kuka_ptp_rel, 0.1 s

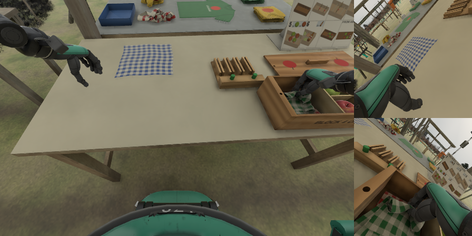R joints 93 91 -102 98 76 -26 15, 529 -481 55, 19 0 -98, 98 2 19, 0, tips 12 34 125, 22 48 125, 4 50 126, -13 48 122, -27 49 109. L joints 73 76 -63 110 76 -59 16, 527 304 129, -1 0 -100, -95 31 1, 56, tips 15 -11 125, 21 -83 126, 4 -82 126, -12 -83 122, -28 -85 109. Torso joints 234. Base. Head 0 49. Camera 135 0 452, 55 0 -83, 0 -100 0

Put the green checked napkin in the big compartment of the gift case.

R: PTP_REL {A1 -0.17, A2 0.06, A3 -0.11, A4 0.03, A5 -0.25, A6 0.46, A7 0.23}
L: GRIP(56.3)
